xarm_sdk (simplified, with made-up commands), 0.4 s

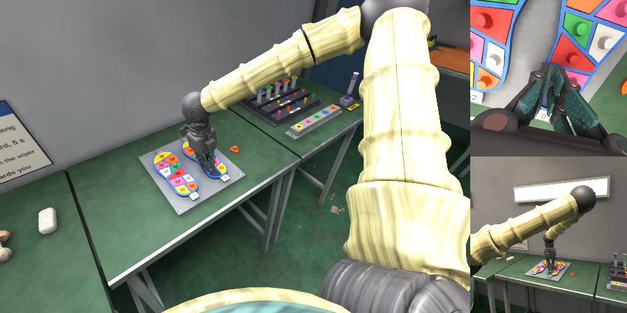R 657 -272 906, 0 -4 -100, 20 -98 4, 7. Base. Camera 120 -46 1481, 61 -39 -69, -54 -84 0
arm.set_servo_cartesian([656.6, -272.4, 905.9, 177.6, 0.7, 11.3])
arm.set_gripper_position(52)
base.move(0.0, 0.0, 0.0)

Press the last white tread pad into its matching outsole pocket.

arm.set_servo_cartesian([656.2, -272.5, 886.6, 178.0, 0.4, 10.3])
arm.set_gripper_position(0)
base.move(-0.1, 0.0, 0.0)
